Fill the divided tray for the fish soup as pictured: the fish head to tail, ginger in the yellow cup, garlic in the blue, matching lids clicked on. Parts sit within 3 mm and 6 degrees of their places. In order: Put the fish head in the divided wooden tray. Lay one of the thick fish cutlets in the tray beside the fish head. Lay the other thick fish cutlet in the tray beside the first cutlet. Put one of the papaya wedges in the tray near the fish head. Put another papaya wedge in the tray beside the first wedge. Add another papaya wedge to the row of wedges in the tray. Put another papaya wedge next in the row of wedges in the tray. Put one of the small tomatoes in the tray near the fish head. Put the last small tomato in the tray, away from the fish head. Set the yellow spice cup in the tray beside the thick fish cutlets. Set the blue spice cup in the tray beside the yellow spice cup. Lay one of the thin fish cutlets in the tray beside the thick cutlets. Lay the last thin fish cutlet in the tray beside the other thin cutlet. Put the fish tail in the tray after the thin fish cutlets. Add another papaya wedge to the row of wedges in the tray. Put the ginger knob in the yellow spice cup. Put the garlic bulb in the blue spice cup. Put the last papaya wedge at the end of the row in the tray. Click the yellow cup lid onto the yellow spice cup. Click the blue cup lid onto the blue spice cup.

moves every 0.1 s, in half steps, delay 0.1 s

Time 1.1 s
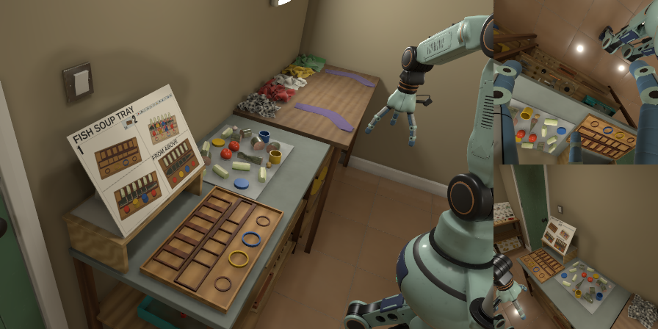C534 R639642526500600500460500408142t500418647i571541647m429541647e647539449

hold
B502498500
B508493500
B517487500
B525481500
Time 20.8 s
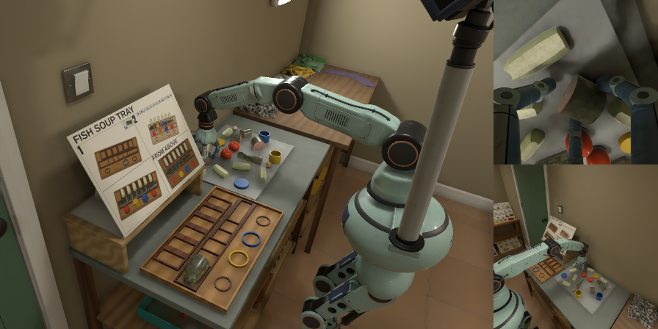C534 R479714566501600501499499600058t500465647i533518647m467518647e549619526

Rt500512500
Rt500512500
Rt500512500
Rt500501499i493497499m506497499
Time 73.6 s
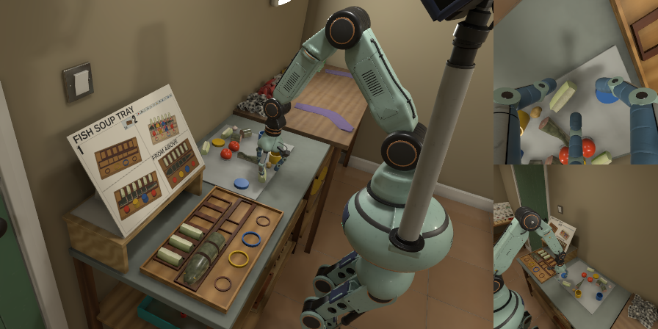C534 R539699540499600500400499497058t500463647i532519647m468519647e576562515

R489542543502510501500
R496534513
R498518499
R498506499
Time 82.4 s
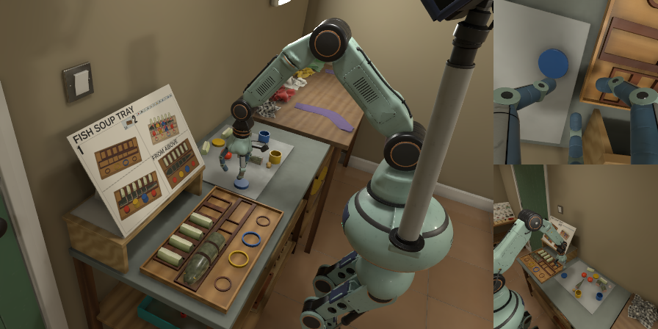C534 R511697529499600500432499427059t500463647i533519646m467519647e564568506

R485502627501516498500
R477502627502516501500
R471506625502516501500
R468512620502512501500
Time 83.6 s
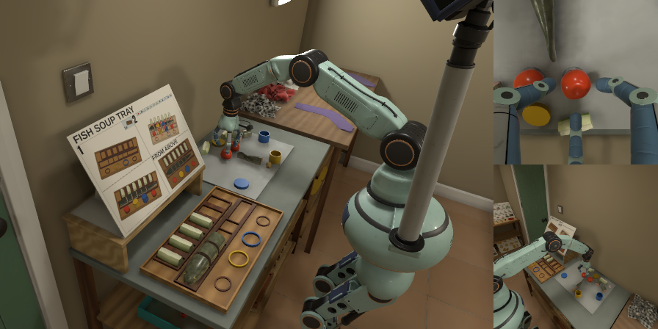C534 R501705580500600500418500442059t500463647i533519646m467519647e560599534

R498512499
R498526499
R500534500
R500534500
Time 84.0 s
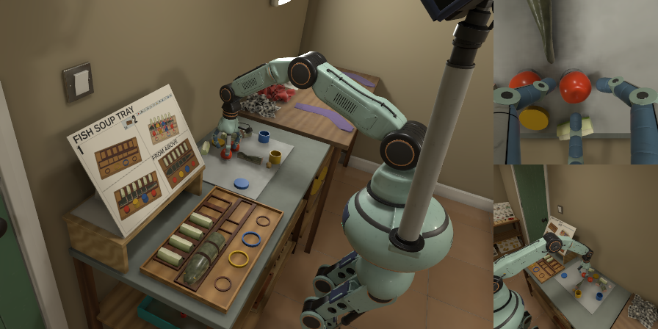C534 R501709580500600500418500442059t500463647i533519646m467519647e559600534

R500530500
R500520500
hold
hold
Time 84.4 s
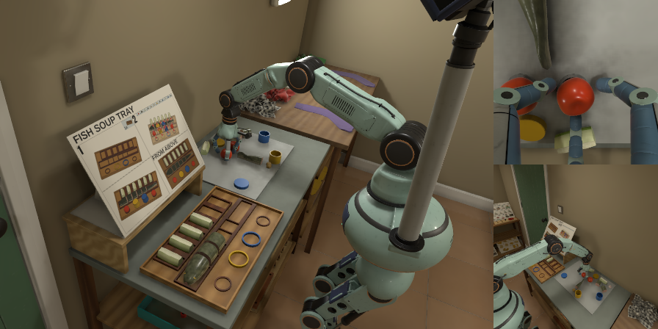C534 R501714580500600500418500442059t500463647i533519646m467519647e558605535

R500500500
hold
Rt500506500i495497500m505497500
Rt500512500i490494500m511494500
Ri490494500m510494500
Rt500503499i497498499m504498499
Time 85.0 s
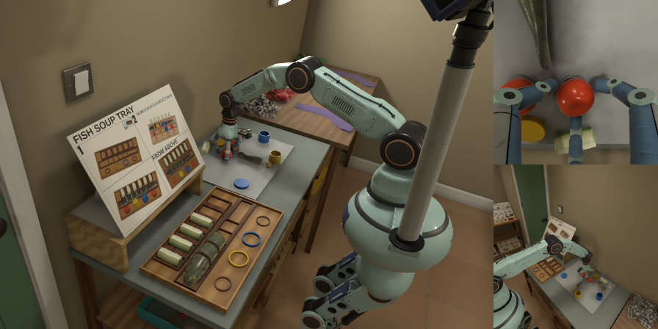C534 R501714580499600500418500442050t500468647i529517646m471517647e558605535

Rt500504497i494497497m506496497
Rt500506497i492495496m508495496
hold
Rt500509498i491494497m510495497
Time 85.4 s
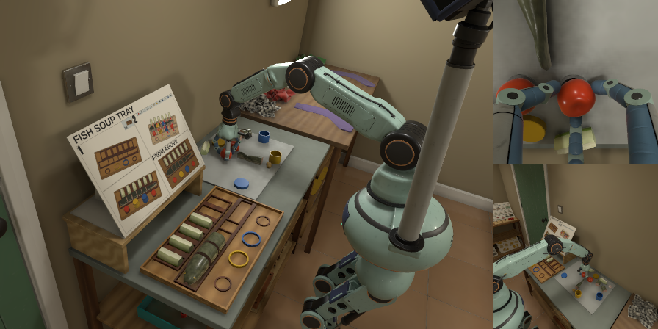C534 R501714580500600500418500442045t500470646i527515646m474515646e558605535

Rm509495497
hold
hold
R500484500
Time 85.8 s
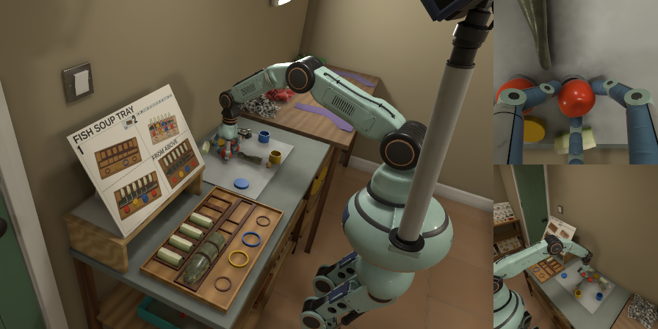C534 R501714580499600500418500442044t500471646i526515646m475515646e558605535

R501462498
R500434494
R501414482
R506424443
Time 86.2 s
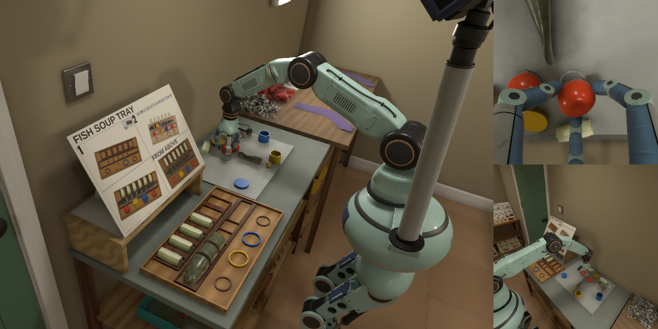C534 R501707580499600500418500442044t500471646i526515646m475515646e560599533

R514448404
R514472383
R513484379500498500500
R513494379
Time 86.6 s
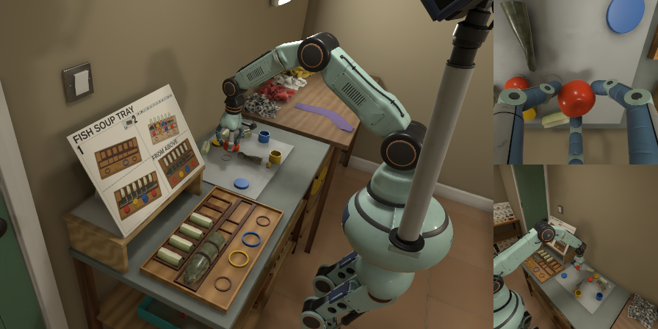C534 R503694562499600501418500442044t500471646i526515646m475515646e562581522

R514498377
R514500377498498499500
R512500376
R511500380
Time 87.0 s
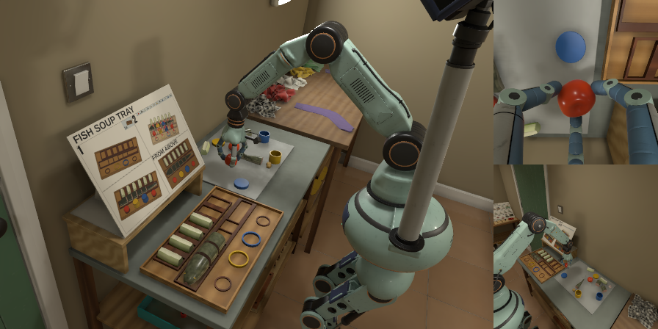C534 R506694535499600501419499441044t500471646i526515646m475515646e564570509

R509500379498498499500
R507498379
R507500379498498499500
R504500376
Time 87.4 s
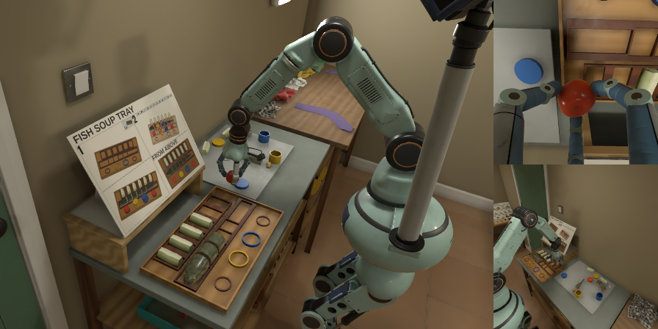C534 R508694508499600501420499440044t500471646i526515646m475515646e564565496

R504500376498498499500
R501500379
R499500379498498499500
R497500378
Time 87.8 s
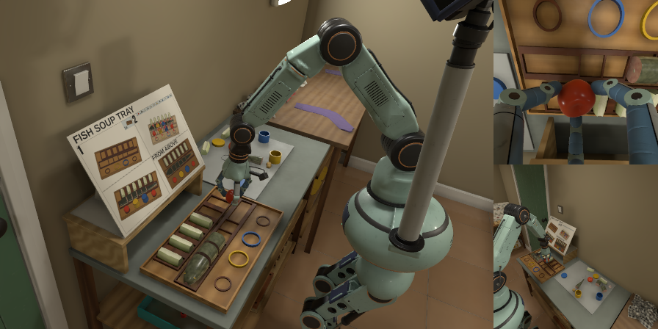C534 R509694481499600501421499439044t500471646i526515646m475515646e564563483

R497500378500498500500
R495500377
R492498379
R493502377498498499500
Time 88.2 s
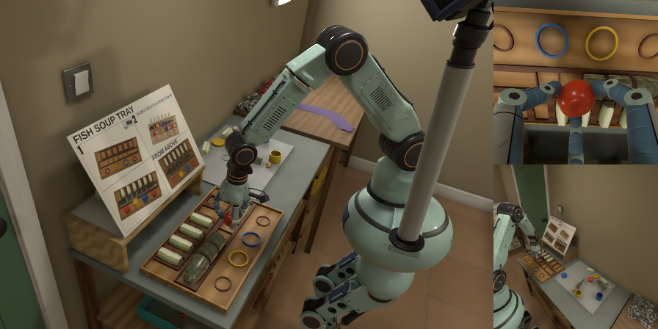C534 R508694454499600501421500438044t500471646i526515646m475515646e563565470

R493506377
R492518381
R491532391
R494554427498498501500
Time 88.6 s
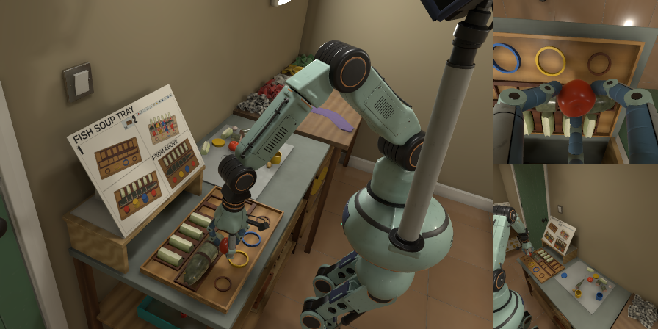C534 R507695427499600501422500438044t500471646i526515646m475515646e561571456

R497568468
R498560491
R500540500
R499518502
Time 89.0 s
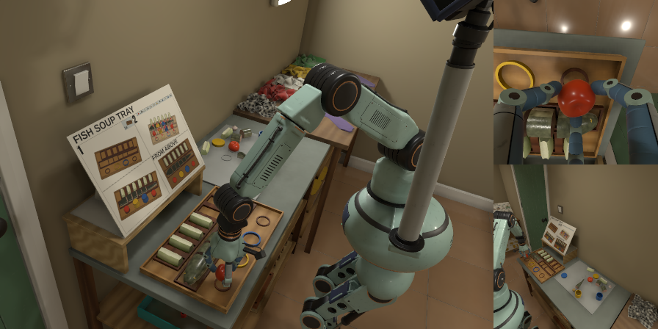C534 R506708417499600501422500437044t500471646i526515646m475515646e556581448

hold
hold
hold
R499504502
R501510502
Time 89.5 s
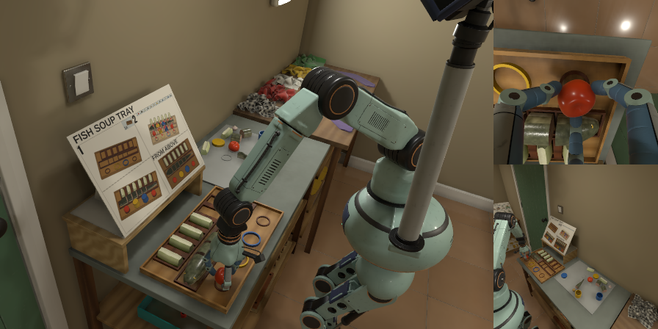C534 R506710417499600500422499437044t500471646i526515646m475515646e556583448

R502512501
R500510500
R500510500
R500510500
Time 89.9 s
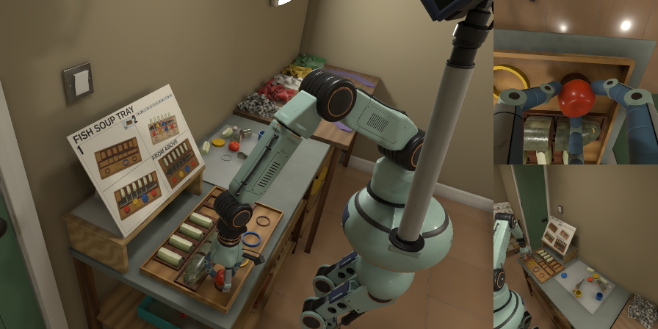C534 R506713417499600500422499437044t500471646i526515646m475515646e555584447

R500506500
R500502500
hold
hold
Rt500505498i495496498m505497498
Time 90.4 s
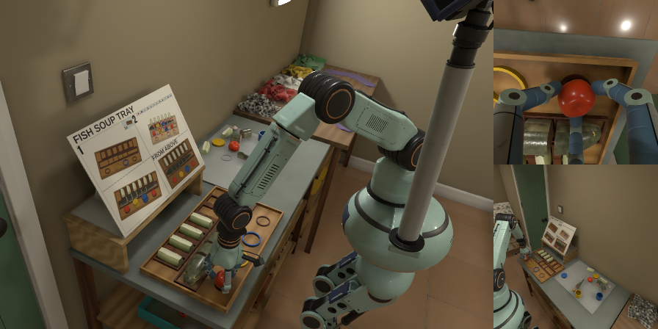C534 R506714417498600500422499437044t500471646i526515646m475515646e554585447

Rt500501500i499499500m501499500
Rt500498500i502501500m498501500
Rt500496500i503502500m497502500
Rt500494500i505503500m495503500
hold
Ri502501500
hold
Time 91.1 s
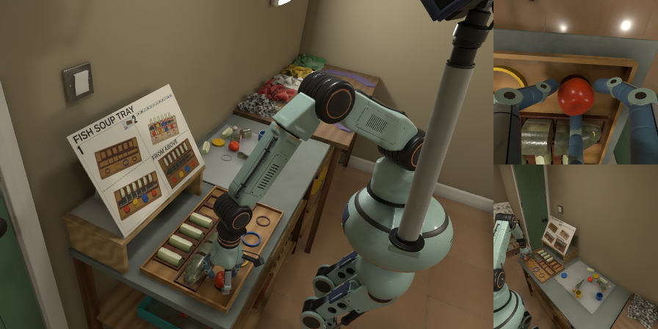C534 R506714417498600500422499437055t500465647i531518646m470518647e554585447

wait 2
Rt500510500i493496501m508495500
Rt500512500i491494501m510494500
Rt500512500i490494500m510494500
Rt500502499i499499499m501499499
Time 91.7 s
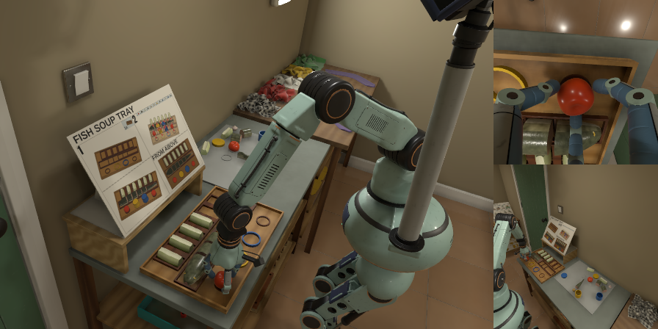C534 R506714417499600500422499437046t500470647i527516647m473516647e554585447

Rt500505497i496498497m505496497
Rt500505497i494497497m507495496
Rt500505498i495497498m506496497
Rt500505498
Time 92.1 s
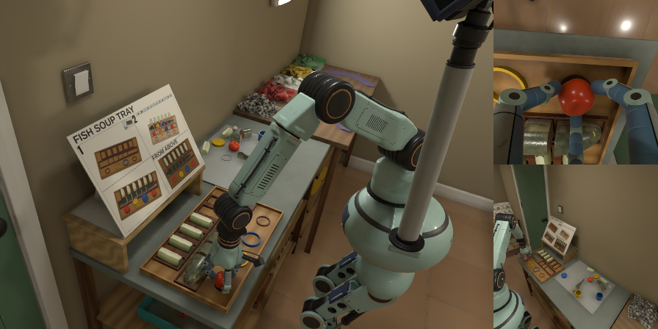C534 R506714417499600500422499437044t500471647i526515646m474516646e554585447

Rt500506498i494497498m507495498
Ri494496498
Rm507495498
hold
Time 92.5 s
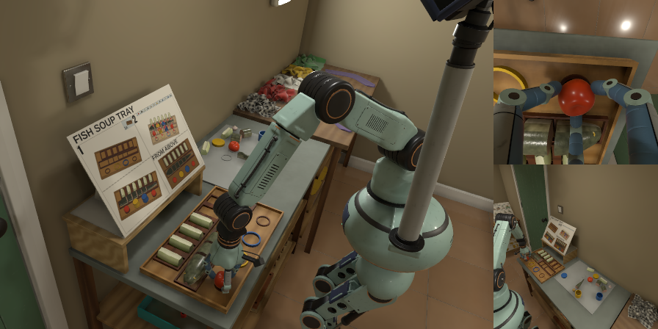C534 R506714417498600500422499437044t500471646i526515646m474515646e554585447

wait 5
Rt500504499i496498499m504497499
Rt500501500i499500500m501499500
Rt500498500i502501500m498501500
Rt500496500i504502500m497502500
Rt500494500i505503500m495503500
Rt500495500i504502500m496502500
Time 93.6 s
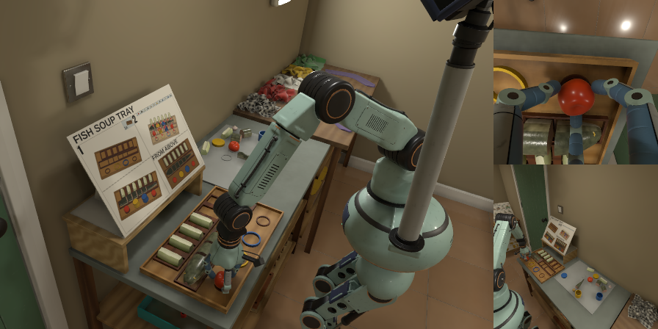C534 R506714417498600500422499437048t500469647i528516646m473516647e554585447

Ri502501500
hold
hold
hold
R499484502
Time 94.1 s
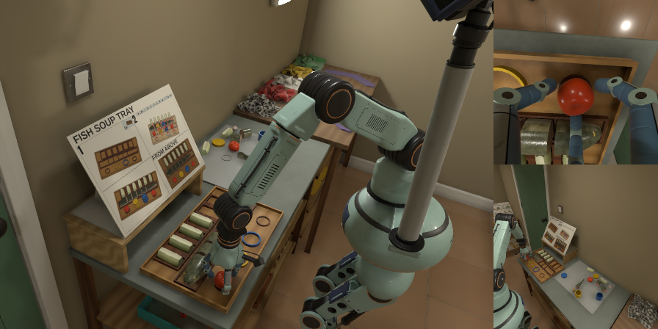C534 R506714417498600500422499437057t500464647i531518646m469518647e554585447

R499462504
R499438516
R501424538
R502440576501502498500
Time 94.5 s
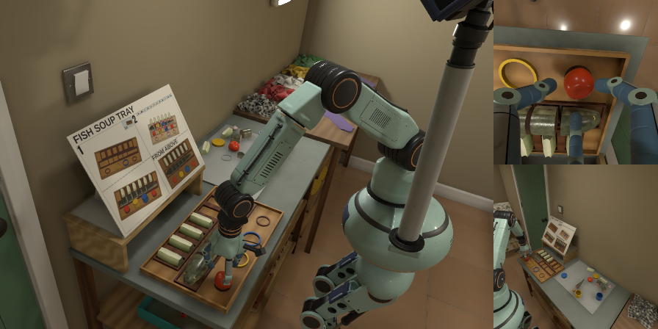C534 R506704420498600500422499437057t500464647i531518646m469518647e557579449

R503466609
R501486623
R501494623
R502498626
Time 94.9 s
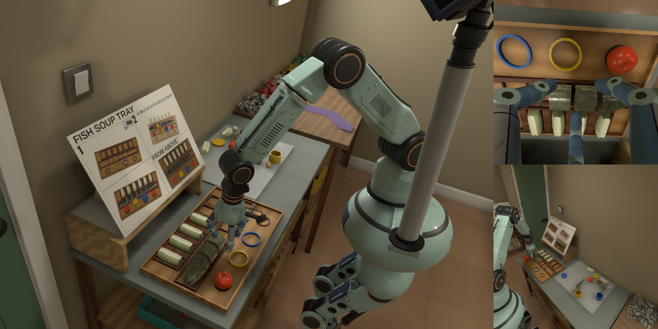C534 R506697443499600500422499438057t500464647i531518646m469518647e560570462

R503500624502502501500
R502500626
R502500628501502498500
R500498625
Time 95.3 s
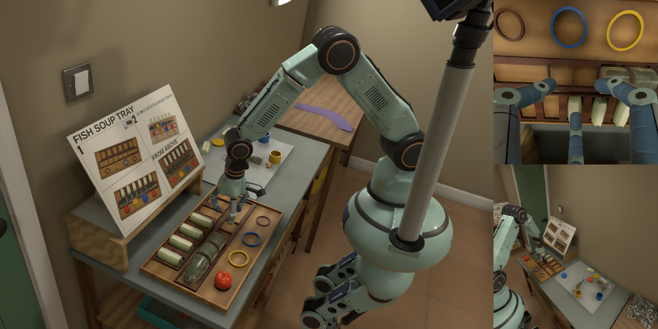C534 R507697471499600500421499439057t500464647i531518646m469518647e561566477

R502500626502502501500
R502500626502502501500
R503500624
R502500628502502501500
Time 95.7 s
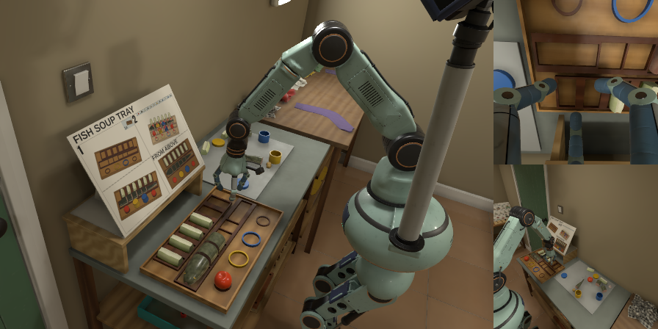C534 R507697499499600499420499439057t500464647i531518646m469518647e562566491

R502500626
R503500624502502499500
R503502624
R501502623500502500500
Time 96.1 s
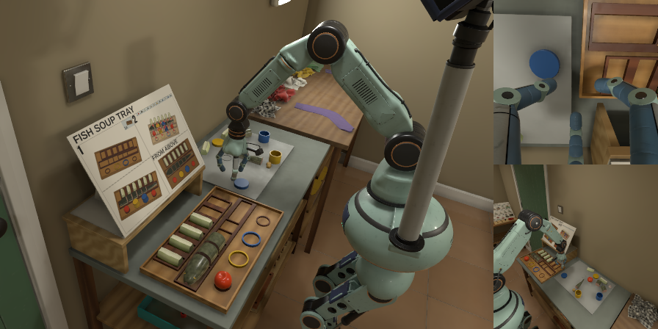C534 R508697527499600500420499440057t500464647i531518646m469518647e563569505

R502500626
R502500626502502501500
R503502624
R503502624
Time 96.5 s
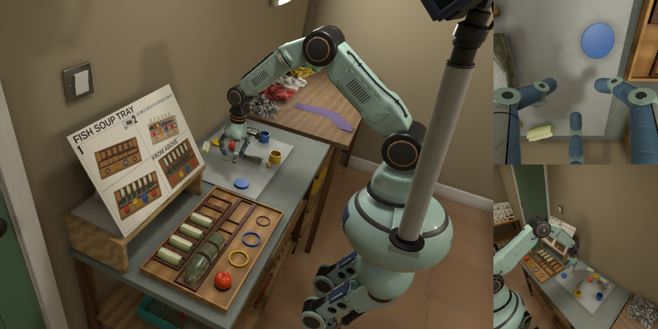C534 R508697554499600499419499441057t500464647i531518646m469518647e564576518

R502502628502502501500
R501506623
R502512620
R503522603
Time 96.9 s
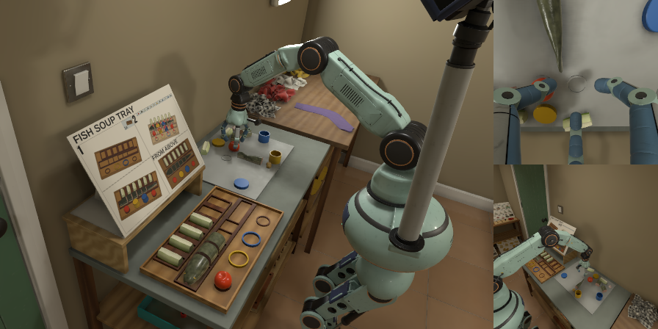C534 R509698582499600499418499442057t500464647i531518646m469518647e564587532

R502530584502502501500
R500532550
R498528520
R499516504
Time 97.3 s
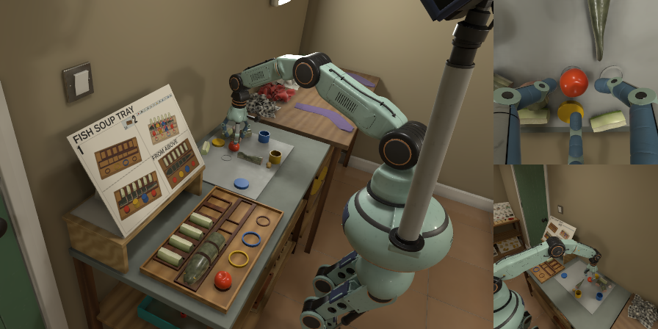C534 R509704597499600500418499443057t500464647i531518646m469518647e565603541

hold
hold
hold
R500514500t500499500i501501500m499500500
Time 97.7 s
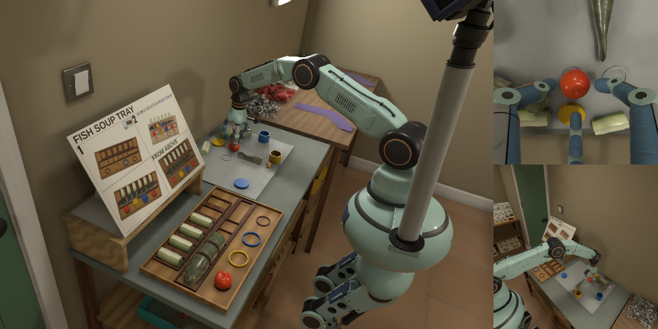C534 R509705597499600500418499443057t500464647i531518646m469518647e565604542

R500526500
R500534500
R498534499
R500528500
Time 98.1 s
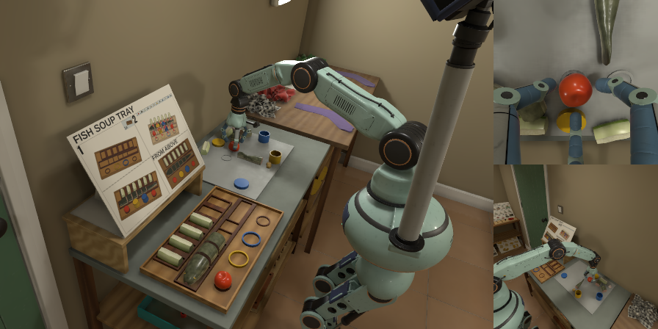C534 R509711597499600500418500443058t500463647i532519646m468518647e564607542

R500518500
R500510500
hold
hold
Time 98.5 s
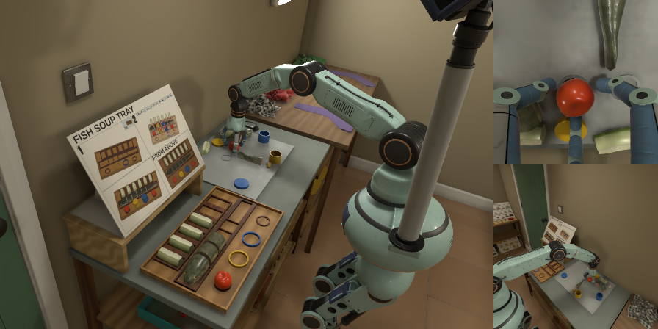C534 R509714597499600500418499443058t500463647i532519646m468518647e564611543

hold
Rt500512500i490494500m510494500
hold
Rt500502500i498499500m502499500
Rt500502498i496498498m505498498
Rt500506497i492495496m509495496
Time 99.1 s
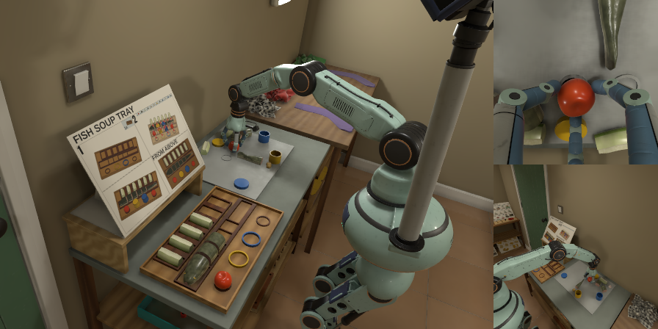C534 R509714597499600500418499443047t500469647i528516647m473516647e564610543

hold
Rt500508498i491495497m509494497
hold
hold
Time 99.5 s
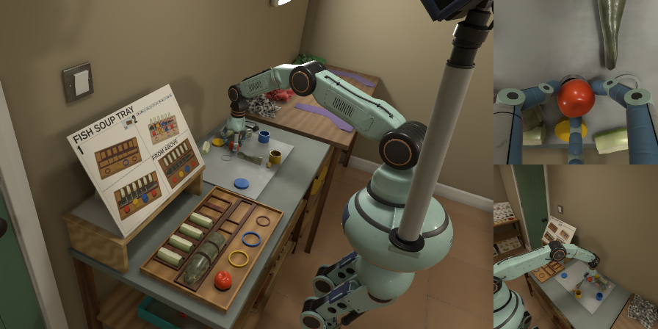C534 R509714597499600500418499443044t500470646i526515646m474515646e564611543

R500482500
R501462498
R503434490
R505418476
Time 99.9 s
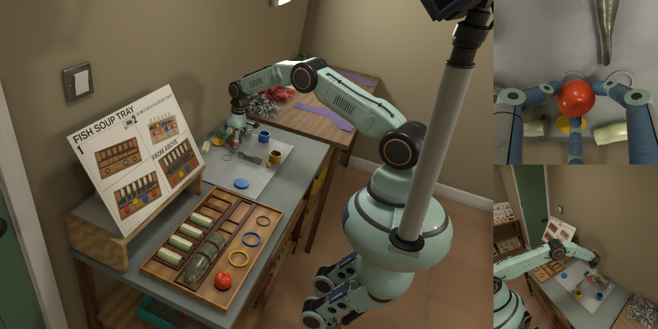C534 R509709597499600500418499443044t500470646i526516646m474514646e564607542

R514430438
R525458401499498498500
R530478384i492494498m509495497
R532492380
